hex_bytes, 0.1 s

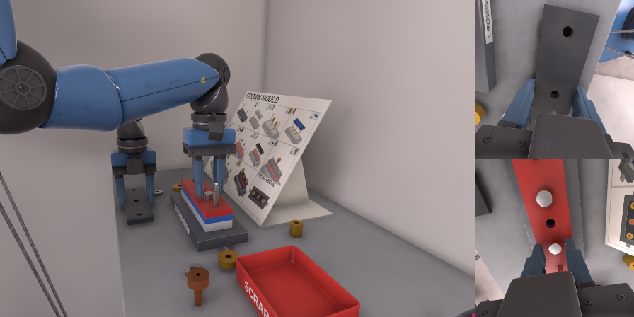R -53 213 568, 0 100 0, 92 0 40, 31. L -234 283 655, 0 100 0, -92 0 -39, 54. Base. Camera 1159, 1 26 97, 100 -3 0

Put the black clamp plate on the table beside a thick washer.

800801807800800800EC4800800800800800800472800800800
